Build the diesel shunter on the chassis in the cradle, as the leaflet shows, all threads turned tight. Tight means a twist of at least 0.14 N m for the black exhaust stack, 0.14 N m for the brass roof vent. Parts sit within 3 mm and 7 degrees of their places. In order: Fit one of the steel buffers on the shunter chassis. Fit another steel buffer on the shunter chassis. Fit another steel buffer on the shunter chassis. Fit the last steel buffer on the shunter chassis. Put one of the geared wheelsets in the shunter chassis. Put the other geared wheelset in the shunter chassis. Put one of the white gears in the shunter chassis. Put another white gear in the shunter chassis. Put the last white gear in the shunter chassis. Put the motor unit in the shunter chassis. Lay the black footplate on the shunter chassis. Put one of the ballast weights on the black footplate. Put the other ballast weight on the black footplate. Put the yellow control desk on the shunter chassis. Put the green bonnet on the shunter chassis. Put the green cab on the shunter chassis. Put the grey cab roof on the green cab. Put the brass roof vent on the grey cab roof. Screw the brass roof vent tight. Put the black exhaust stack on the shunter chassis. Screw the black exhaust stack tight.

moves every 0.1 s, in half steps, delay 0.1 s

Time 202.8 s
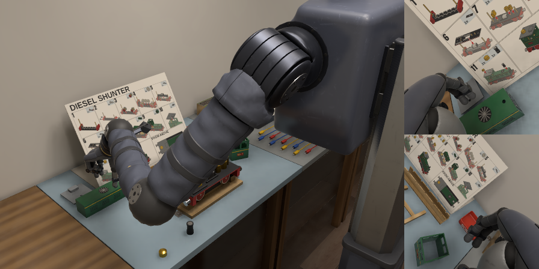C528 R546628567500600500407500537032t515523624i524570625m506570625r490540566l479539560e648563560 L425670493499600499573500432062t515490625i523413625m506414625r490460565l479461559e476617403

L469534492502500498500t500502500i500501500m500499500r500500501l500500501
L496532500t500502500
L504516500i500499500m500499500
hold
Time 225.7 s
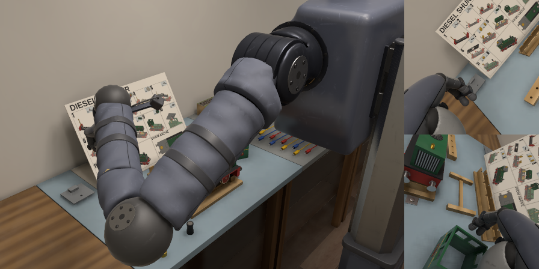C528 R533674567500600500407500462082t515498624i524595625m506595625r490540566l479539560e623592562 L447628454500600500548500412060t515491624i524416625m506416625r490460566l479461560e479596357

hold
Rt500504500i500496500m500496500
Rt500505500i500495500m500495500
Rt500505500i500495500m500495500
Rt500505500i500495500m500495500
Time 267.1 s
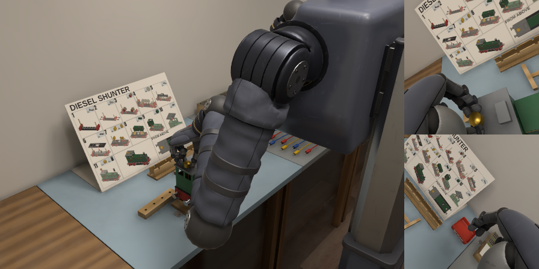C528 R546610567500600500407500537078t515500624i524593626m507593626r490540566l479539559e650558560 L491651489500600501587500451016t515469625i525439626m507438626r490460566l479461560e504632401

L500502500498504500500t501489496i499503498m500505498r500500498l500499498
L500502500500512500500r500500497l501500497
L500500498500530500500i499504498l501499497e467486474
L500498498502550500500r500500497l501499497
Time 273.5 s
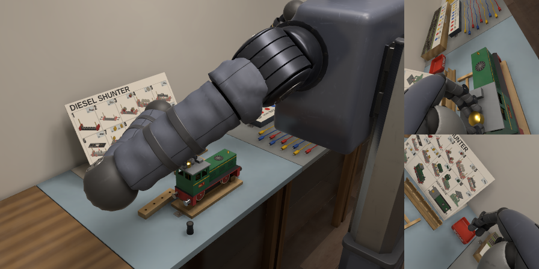C528 R546610567500600500407500537078t515500624i524593626m507593626r490540566l479539559e650558560 L490652489501600501441502419014t516468624i524439625m506438625r490459557l478459552e460598393

L502494502502590498500
L502494502502596500500t498490497r500499499l500499499
L500496502500602500500
L500496502498604500500
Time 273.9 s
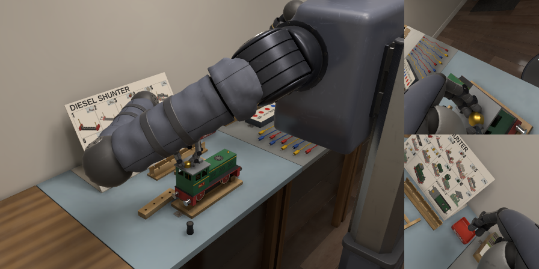C528 R546610567500600500407500537078t515500624i524593626m507593626r490540566l479539559e650558560 L490652489502600501403502478014t515468624i524440625m506438625r490458556l478458551e458597409

L500496504498604502500
L500496504500606502500
L500498502500602502500
L502500502500586502500e512480572
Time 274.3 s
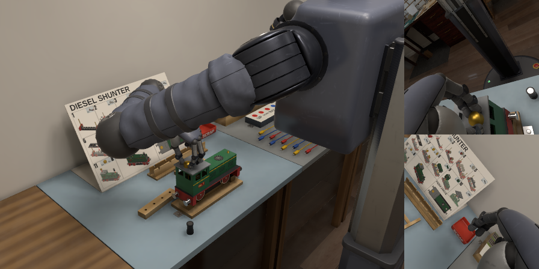C528 R546610567500600500407500537078t515500624i524593626m507593626r490540566l479539559e650558560 L490652489501600500415501553014t515468624i524440625m506438625r490458556l478458551e460594430

L502500500502564502500e502470553
L502500500500536502500
hold
hold
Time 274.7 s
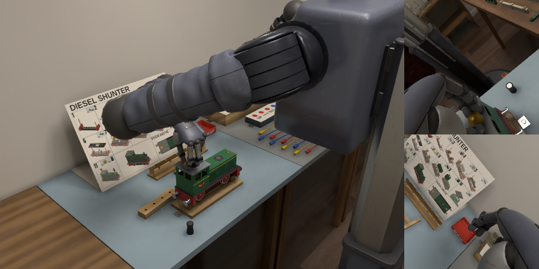C528 R546610567500600500407500537078t515500624i524593626m507593626r490540566l479539559e650558560 L490652489500600500435500576014t515468624i524440625m506438625r490458556l478458551e461590437

L500500500500494500500t499492498i499504499m500504498r500499500
L500500500500484500500t500497500i500501500m500501500e495498491
L500496500500464500500t500501500i500499500m500499500r500501500
L498492502500442500500t500502500i500498500m500498500r500501500
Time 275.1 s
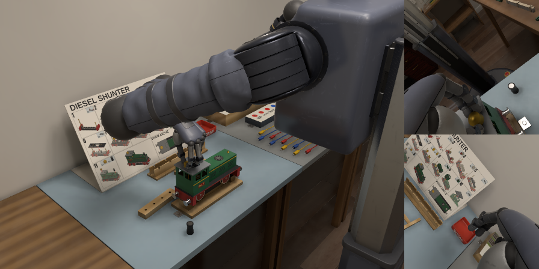C528 R547610567500600500407500537078t515500624i524593626m507593626r490540566l479539559e650558560 L490652490500600500424500565016t514469624i525439625m506437625r490458556l478458551e460590434

L498492500500418498500t500503500i500497500m500497500
L498494500500400498500t501504500i500497500m500496500e482510413
L500498498498392498500t501504500i499495500m500496500r500500503l500502504
L502498498500392498500i499495500r500501503l500501503
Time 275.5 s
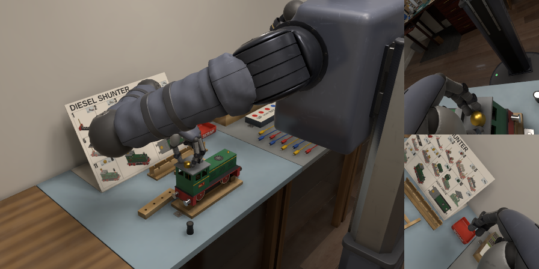C528 R546610567500600500407500537078t515500624i524593626m507593626r490540566l479539559e650558560 L490650490501600499400501500024t515473624i524434626m506433625r490458557l478459551e457593417

L502498498502398498500i499497500r500501507l501502506
L504498498502404498500t500501500m500499500l501500503e500498411
L504500498502410498500l500500503
L502500500500416500500r500500502l500500502
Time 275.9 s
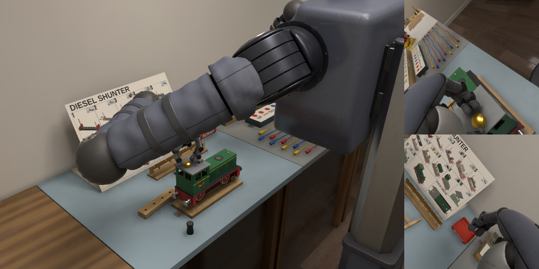C528 R547610567500600500407500537078t515500624i524593626m507593626r490540566l479539559e650558559 L491650490502600502427503432028t515475624i523431626m506432625r490460563l478460557e457593397

L500500500500422500500r500500502
L498500500500424500500r500500502
L498500500500424500500l500500501
L498500500500426500500
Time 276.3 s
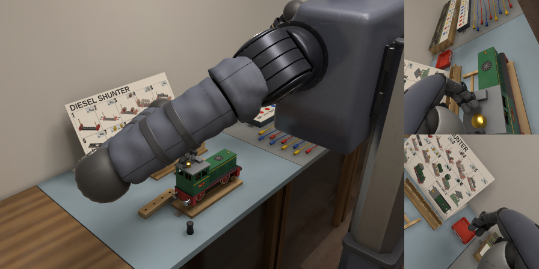C528 R547610567500600500407500537078t515500624i524593626m507593626r490540566l479539559e650558560 L490650490501600502477502403028t515475624i523431626m506431625r490460565l478460558e461597389

L498502500500424500500
L500502498498424500500t500497500i500505500m500504500l501501501
L502504498498432500500t500496500m500505500
L502508498498442500500t500496500i500506500m500505500
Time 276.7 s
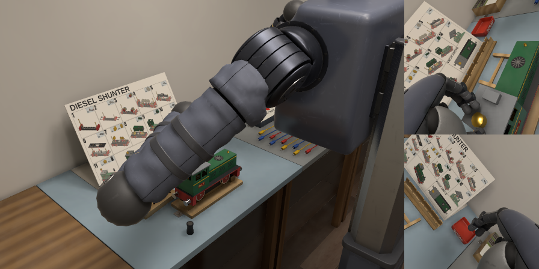C528 R547610567500600500407500537078t515500624i524593626m507593626r490540566l479539559e650558560 L490650489501600502531502405023t515473624i523435626m506434625r490460566l479461560e470608389

L502508500496458500500t500496500i500506500m500505500
L502506500496474502500t500497500i500506500m500505500
Lt500499500i500501500m500505500
L502504500t501498499i500502499m500501499
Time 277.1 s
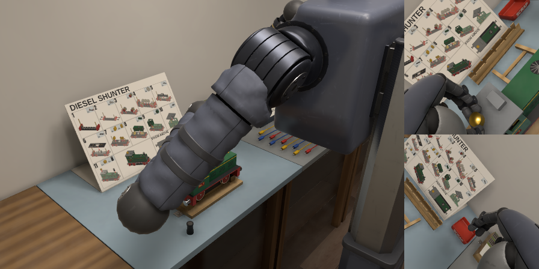C528 R547610567500600500407500537078t515500624i524593626m507593626r490540566l479539559e650558560 L491651489500600501551500414016t515470624i524439626m506439626r490460566l479461560e475614392

L502502498498506500500t501493498i499505498m500502498r500500499l500499498
L500500498500512500500t502488497i499507498m500504498r500500497l500500497
L500500500502528500500i499508498m500505498l501500497
L498498500502546500500t501489497m500505498r500500497l501500497
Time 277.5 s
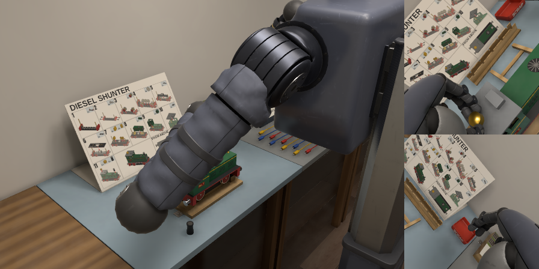C528 R546610567500600500407500537078t515500624i524593626m507593626r490540566l479539559e650558560 L491652489500600500541500409014t515469624i524439626m506439625r490460563l479461557e472612391

L496496500502562500500r500500497
L496496500502574500500l500500498
L496496502502576500500i498508497r500500497l500500498
L496496504502574500500
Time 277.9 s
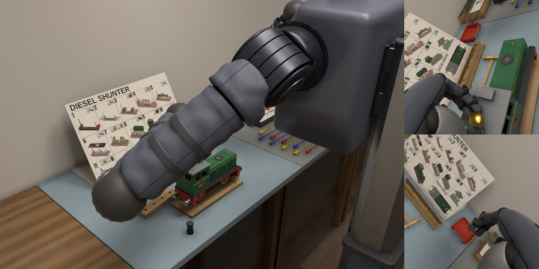C528 R547610567500600500407500537078t515500624i524593626m507593626r490540566l479539559e650558559 L490652489500600501490501400014t516469624i524439626m507440625r490460560l479461554e463600388

L498496504502574500500r500499497l500499498
L500496502502576498500
L502496502502578498500
L502494502502580498500r499499498l500499499
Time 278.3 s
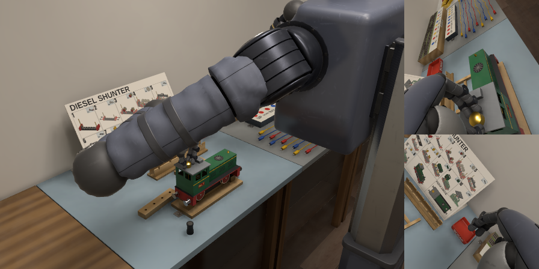C528 R546610567500600500407500537078t515500624i524593626m507593626r490540566l479539559e650558559 L490652489501600502438502422014t516469624i524439626m507440625r490459558l479460552e457592395

L502496502500586500500
L502496502500592500500
L500496500500596500500
L500496500500600500500t500489497r500498499l500499499
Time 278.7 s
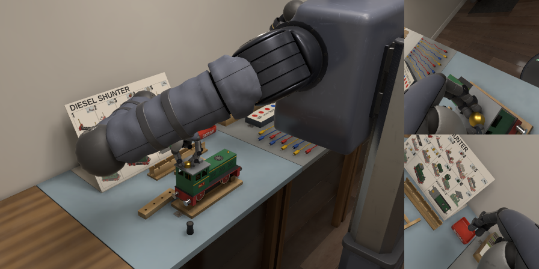C528 R546610567500600500407500537078t515500624i524593626m507593626r490540566l479539559e650558560 L490652489502600501402502479014t516469624i524439626m507440625r490458556l478459552e456592410

L498498502498602502500
L498498502498602502500e513484600
L500498500500602502500
L500500500500598502500
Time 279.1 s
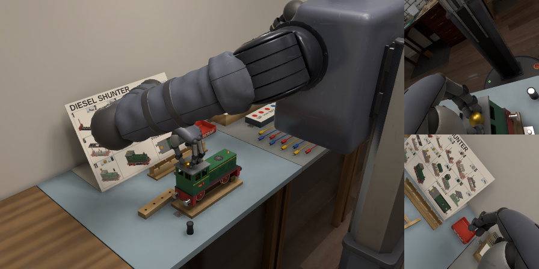C528 R547610567500600500407500537078t515500624i524593626m507593626r490540566l479539559e650558560 L490652490502600500415502553014t515469624i524439626m507439625r490457556l478458551e458590431

L500500500500582504500
L500500500502562504500e509476545
L500502500502534502500
hold
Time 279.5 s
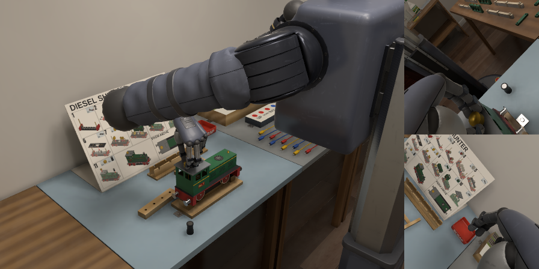C528 R547610567500600500407500537078t515500624i524593626m507593626r490540566l479539559e650558560 L491652490500600500448500586014t515469624i524439626m507440625r490457556l478458551e460586440

hold
L500502502500494500500t500492498i499506498m500503499
L498502502500484500500t500497500i500502500m500501500
L498496500498462500500t500501500i500499500m500499500
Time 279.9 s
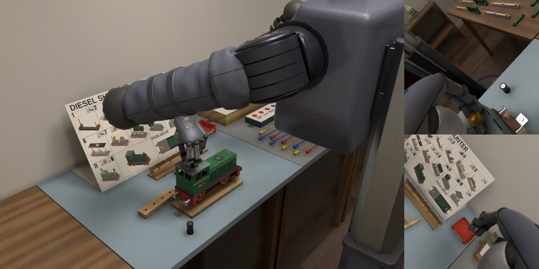C528 R547610567500600500407500537078t515500624i524593626m507593626r490540566l479539559e650558560 L490652490500600500444500583015t515469624i524439626m507439625r490457556l478458551e460586440

L498492500498440500500t501502500i500498500m500498500e484504462
L498494500500416498500t501504499i500497499m500498499e479506439
L498496500500398498500t501504500i500496500m500497500
L498496498500390498500i499494500m500495500r500502504l500502503
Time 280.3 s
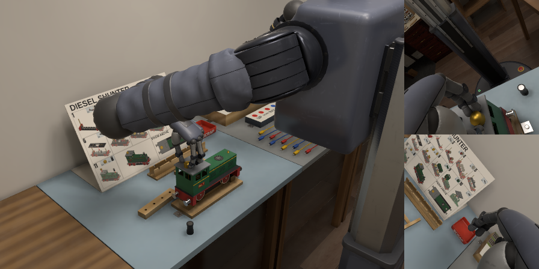C528 R546610567500600500407500537078t515500624i524593626m507593626r490540566l479539559e650558559 L490651490501600499407501536022t515472624i525435625m507436625r490457556l478458551e456588427

L500498496500388498500t500502501l500501503e484510395
L502498498500392498500i499498500r500502507l501502506
L504498498502398498500r500500504l501501503
L506498499502408498500t500501500i500501500r500500502l501502503
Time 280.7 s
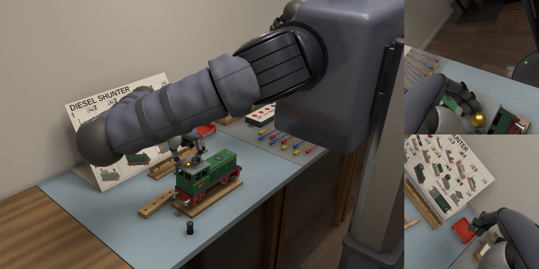C528 R546610567500600500407500537078t515500624i524593626m507593626r490540566l479539559e650558559 L490650490502600500410502456028t515474625i523431626m507431625r490459562l478460556e454590405

L506500499502416498500r500500502l501501503
L502500500502420500500
L500500500500424500500r500500502
L498500500500426500500r500500502l500500501
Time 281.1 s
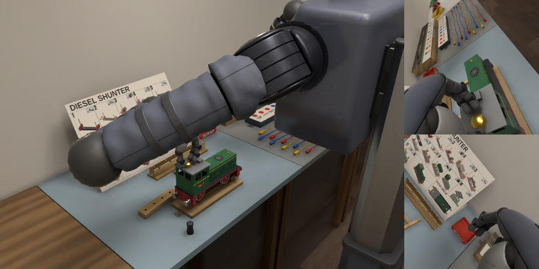C528 R547610567500600500407500537078t515500624i524593626m507593626r490540566l479539559e650558559 L491650490501600502452502412029t515475625i524432626m507431625r490459564l479461559e456591393

L496500500500428500500
L498502500500428500500r500501501
L500502500498428500500t500495500i500505500m500504500
L500504498498436500500i500506500m500505500
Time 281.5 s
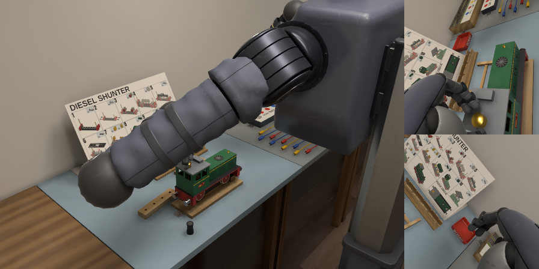C528 R547610567500600500407500537078t515500624i524593626m507593626r490540566l479539559e650558560 L490650489501600502505502400027t515474625i524433626m507432625r490460566l479461559e462599389

L500506498498446500500t500495500i500506500m500505500
L502508500498462500500t500495500i500506500m500505500
L502506500498478502500i500506500m500505500e511518513
L500504500498490502500t500501500i500502500m500505500
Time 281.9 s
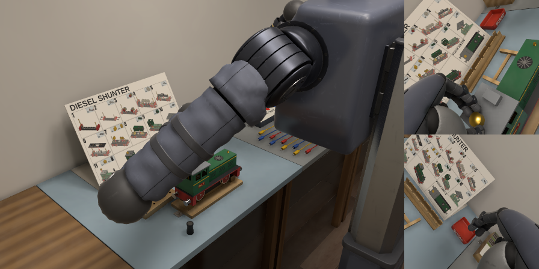C528 R547610567500600500407500537078t515500624i524593626m507593626r490540566l479539559e650558560 L490652489500600501534501406016t515470625i524439626m507438626r490460566l479461559e467606391

L502504500498498500500t500496499i500503499m500501499
L500502498498506500500t501490497i499505498m499503498r500500499l500499499
L500502498498512500500t502485496i499507498m499504498r500500497l501500497
L500500498500524500500t502488497
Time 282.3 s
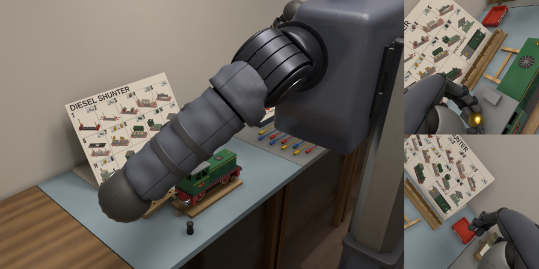C528 R546610567500600500407500537078t515500624i524593626m507593626r490540566l479539559e650558560 L491652489500600500531500405014t515469624i524440626m506439625r490460565l479461558e467606391

L498498500502540500500r500500497l501499497
L496496502504558500500r500500497l501499497
L496496502504568500500t500489496i498507497
L496496504502572500500t499487496i498508497m500505498r500500497l500500498
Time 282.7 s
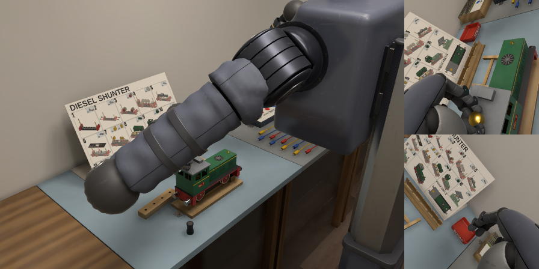C528 R547610567500600500407500537078t515500624i524593626m507593626r490540566l479539559e650558560 L490652489500600502491501400013t517468624i524440626m506439625r490460561l479460554e461597389

L498496504502572500500l500500498
L500494504502574498500r500499497l500500498
L502494502502576498500m500504498l500499498
L504494502502578498500
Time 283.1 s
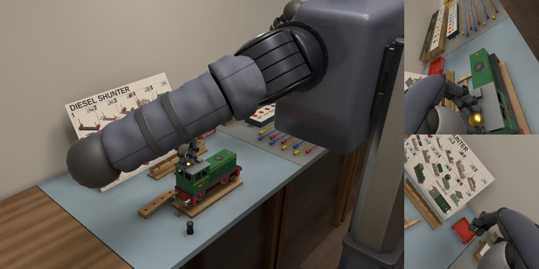C528 R546610567500600500407500537078t515500624i524593626m507593626r490540566l479539559e650558559 L490652489501600502440502420013t516468624i524440626m506440625r490459558l479460552e455588396

L504494502502580500500r500499499
L502494502500588500500
L502494502500596500500r499499499l500499499
L502496502500600500500
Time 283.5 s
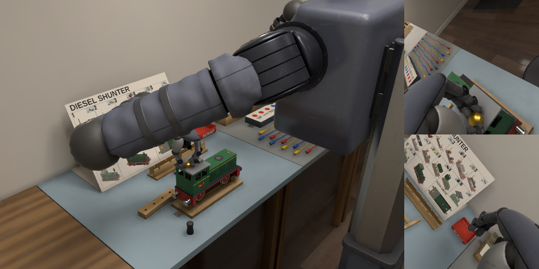C528 R546610567500600500407500537078t515500624i524593626m507593626r490540566l479539559e650558560 L490652489502600502404502474013t516468624i524440626m506439625r490458557l479459551e454589410

L500496502498604502500e510490604
L500496502498606502500t499488496r500499499
L500496502498606502500
L500498502500604502500e522484587
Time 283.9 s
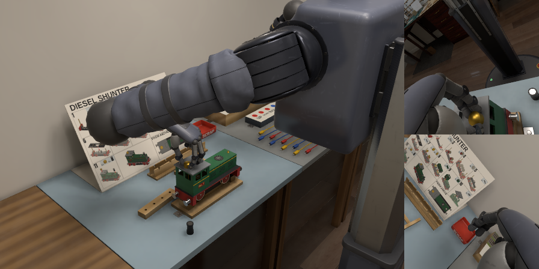C528 R547610567500600500407500537078t515500624i524593626m507593626r490540566l479539559e650558560 L490652489502600500413502550013t515468624i524440626m506439625r490458556l478458551e457587431

L500498502500600502500
L500498502500586502500
L502500500502564502500e511478542
L502500500502536502500
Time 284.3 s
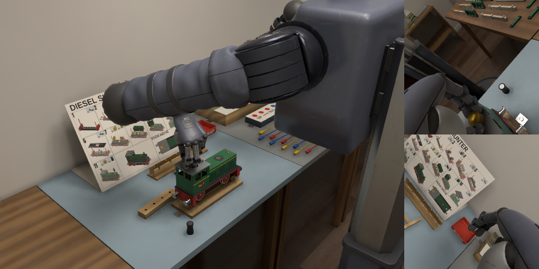C528 R547610567500600500407500537078t515500624i524593626m507593626r490540566l479539559e650558560 L490652490501600500459500591013t515468624i524440626m506439625r490457556l478458551e460583443

hold
hold
L500500500500494500500t500491498i499506498m500504499
L500500500500484500500t500497499i500502499m500501499
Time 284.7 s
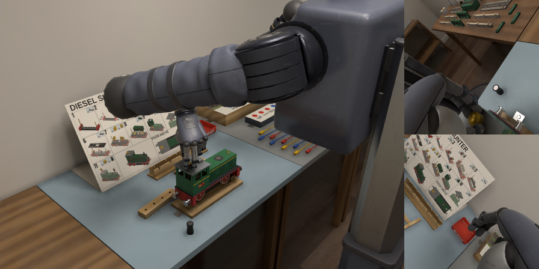C528 R546610567500600500407500537078t515500624i524593626m507593626r490540566l479539559e650558560 L490652490501600500463500593013t515468624i524440626m506439625r490457556l478458551e461582444

L500496500500462500500t500501500i500499500m500499500
L500492502498440500500t500502500i500498500m500498500
L498492500498416500500t500503500i499497500m500497500e478506447
L498494500500396500500t501504500i499496500m500496500e472506424
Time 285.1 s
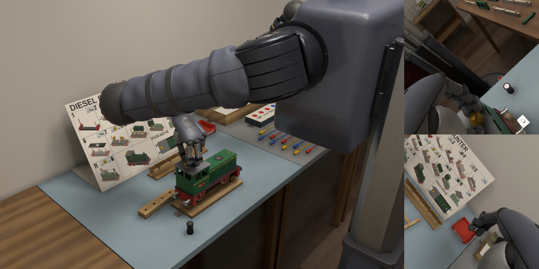C528 R546610567500600500407500537078t515500624i524593626m507593626r490540566l479539559e650558559 L490651490500600499426501568019t514470624i525437626m506436625r490457556l478458551e458584437

L498498498500388498500t501504500i499493499m500495500r500500503l500501504
L500498498500388498500m500497500r500501504l500501503
L502498496500390498500t500502500i500497500r500502507l501502506e482504395
L504498496500392498500r500501504l500500503
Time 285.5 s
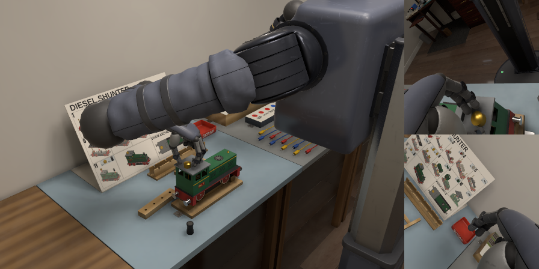C528 R546610567500600500407500537078t515500624i524593626m507593626r490540566l479539559e650558559 L490651490502600500401502489028t515474624i524430625m506432625r490459560l478460554e453586415

L504500498502402498500i500501500r500500504l500500503
L504500498502412498500r500500502l500500502
L504500500502420498500r500500502
L502500500500424500500r500500502
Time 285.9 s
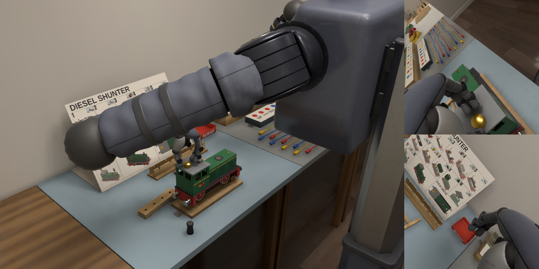C528 R547610567500600500407500537078t515500624i524593626m507593626r490540566l479539559e650558559 L491650490502600502431503428028t515475624i524431625m506432625r490459564l478460558e453586399

L498500500500426500500r500500502l501500501
L496500500500428500500r500501501
L498500500498430500500r500501501
L498502500498432500500t500496500i500504500m500504500l500501501
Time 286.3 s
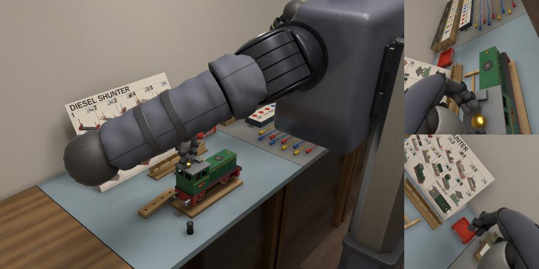C528 R547610567500600500407500537078t515500624i524593626m507593626r490540566l479539559e650558560 L490650490501600502478502402028t515475624i524431625m506432625r490460566l479460559e456590391

L498504500498440502500m500505500
L500506498498452502500t500496500i500504500
L502508498498468500500t500496500i500505500m500505500
L502506500498480500500m500505500
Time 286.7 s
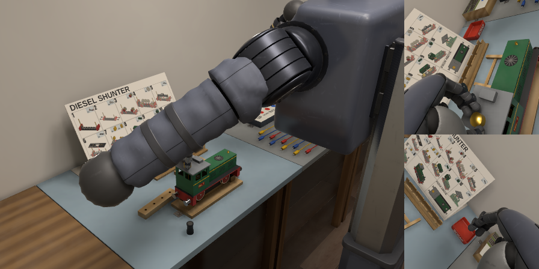C528 R547610567500600500407500537078t515500624i524593626m507593626r490540566l479539559e650558560 L490652489501600501515501401019t515470624i524436625m506437625r490460566l479461560e461598390

L502504500t500501500i500505500m500505500
Lt500498500i500501500m500501500
L500502498500504500500t501493498i499502499m500502498r500500498l500500499
L500500498500510500500t502487496i499503498m500504497r500500497l501500497
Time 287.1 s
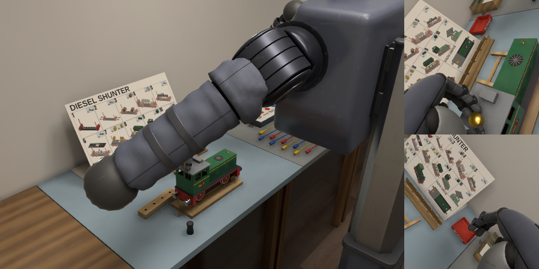C528 R546610567500600500407500537078t515500624i524593626m507593626r490540566l479539559e650558560 L491652489501600500517500402016t515470624i524439625m506439625r490460566l478461559e462599391

L498498500500522500500t502487496i499505498m500506497
L498498502502536500500t501488497r500500497l501499497
L498496504502552500500t500489497i499506498r500500497l501499497e471454505
L498496504502564500500r500500497
